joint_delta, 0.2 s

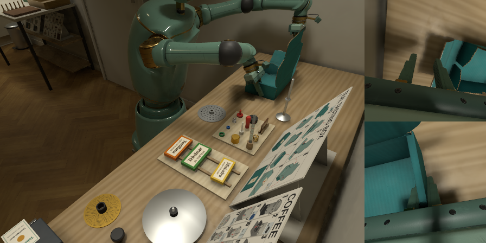R joints 120 7 -113 101 -143 95 -92, 586 -17 19, 49 -15 -86, -28 -96 1, 9. L joints 120 40 -95 60 133 -105 38, 704 327 127, 10 -12 -99, -27 -96 9, 34. Torso joints 115. Base. Camera 625 -1056 666, -32 70 -63, 93 37 -6

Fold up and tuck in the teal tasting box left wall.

R498494491498488501509497 L470505506498474529473498 B500500500
